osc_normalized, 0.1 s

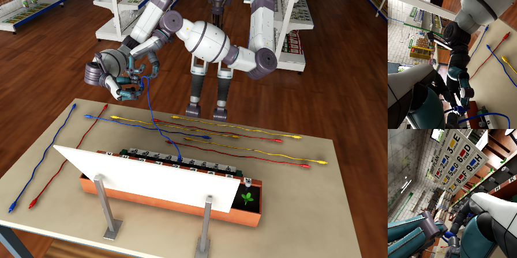R 698 -191 233, -26 97 0, 95 25 -17, 0, tips 25 45 133, 29 70 136, 9 56 78. L 695 -195 272, 62 17 -76, -27 96 -1, 13, tips 24 -35 133, 26 -81 135, 8 -54 93. Base. Camera 1590 176 861, -74 -13 -66, -20 98 4

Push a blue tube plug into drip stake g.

[0.000, 0.000, 0.000, 0.000, 0.000, 0.000, 1.00, 0.000, 0.000, 0.000, 0.000, 0.000, 0.000, 0.000, 0.000, 0.000, 0.014, -0.002, -0.023, -0.025, 0.000, 0.000, 0.78, 0.000, 0.000, 0.000, 0.000, 0.000, 0.000, 0.000, 0.000, 0.000, 0.000, 0.000, 0.000]
